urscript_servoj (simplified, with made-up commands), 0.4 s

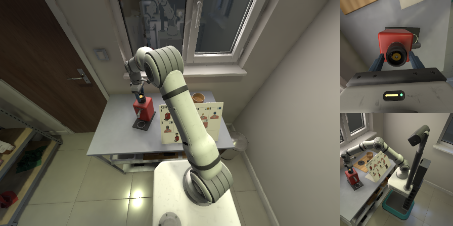R joints -31 41 80 0 59 133, 602 320 1043, 0 0 -100, -98 22 0, 70. Torso joints 576. Base. Camera -1 146 1600, 62 -3 -78, -5 -100 0
servoj([-0.5338, 0.7163, 1.3899, -0.0016, 1.0362, 2.3285])
rq_move(94)
set_torso([0.576])
set_base([0.000, 0.000, 0.0000])

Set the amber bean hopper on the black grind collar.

servoj([-0.4744, 0.6499, 1.3959, 0.0033, 1.1048, 2.2316])
rq_move(1)
